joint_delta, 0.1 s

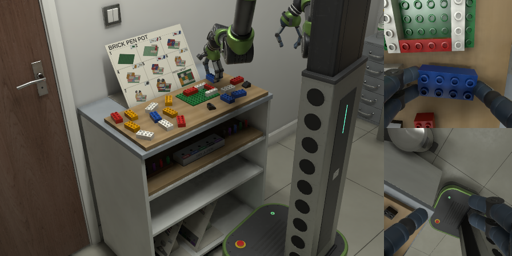R joints 56 -17 131 42 -106 109, 287 -397 204, 0 0 -100, -87 -50 0, 46, tips 0 -32 145, 12 31 147, -12 31 147. L joints -41 20 68 -20 -52 -148, 525 -133 76, -1 0 -100, 96 -28 -1, 57, tips 0 36 144, 12 -38 147, -12 -38 147. Torso joints 772. Base. Camera -683 1331 930, 58 -63 -51, -75 -66 -3

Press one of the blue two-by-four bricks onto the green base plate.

R500499501500500500501t500500500i500501500m500501500 L562443599535469442485t500467488i500530492m500530492 B500500500
